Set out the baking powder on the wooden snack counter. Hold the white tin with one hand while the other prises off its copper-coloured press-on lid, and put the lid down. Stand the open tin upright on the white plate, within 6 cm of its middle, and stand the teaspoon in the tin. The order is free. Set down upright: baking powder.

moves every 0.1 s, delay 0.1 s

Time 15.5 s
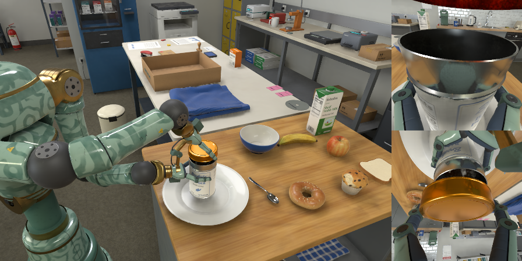C533 R508606386539584537433498574078t500456597i500545597e438577334 L509628391596514525525500403069t500540596i500459597e414641409

R499505452502506503500 L496500503500499500500
R499510453501505502500 L494502507
R499518457500503500500 L491504512500498500500
R499526461 L491504513
R499533465499499498500 L497500502
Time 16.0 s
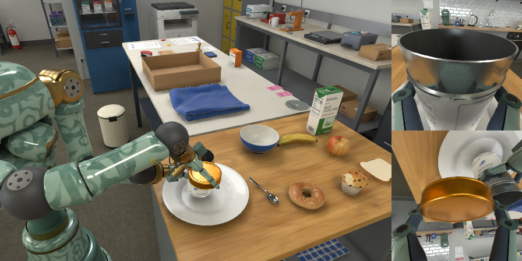C533 R509613361539585535439495579078t500456597i500545597e434584320 L506629395595514527527500404069t500540596i500459597e411642411

R499537469498498498500e492517489 L505495490500501500500
R500540473498498498500e494517495 L506494488500502500500
R500542479498498498500 L504495492
R498541488 L501496496
R498538495499500499500
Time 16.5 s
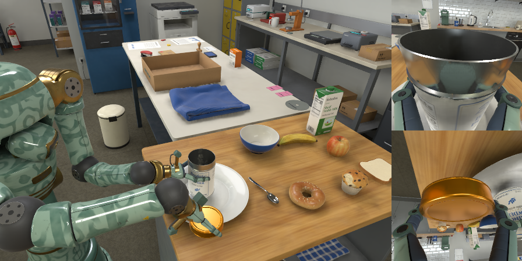C533 R509635346540585534437499577078t500456597i500545597e430594317 L509628391596514525525500403069t500540596i500459597e414641408

R498530499
R498519501
R498509501
hold
hold
